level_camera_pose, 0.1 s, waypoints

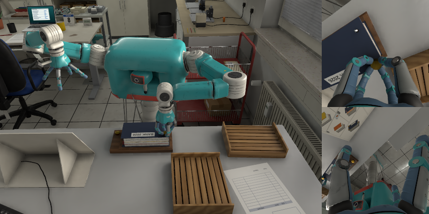R -451 521 975, 2 100 1, 0 -1 100, 126, tips 0 -72 124, 96 0 109, 0 72 124, -96 0 109. L 3 736 847, 0 100 -1, 95 0 31, 19, tips 0 18 123, 16 0 123, 0 -15 123, -17 0 123. Base. Camera 1583, -1 57 82, 100 2 0
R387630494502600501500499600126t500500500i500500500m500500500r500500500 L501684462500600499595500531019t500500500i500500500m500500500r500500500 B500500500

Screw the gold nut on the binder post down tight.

Rt500501500m500499500r501500500 L501684462500600499598500521005t500487494i482502490m500515491r518502492
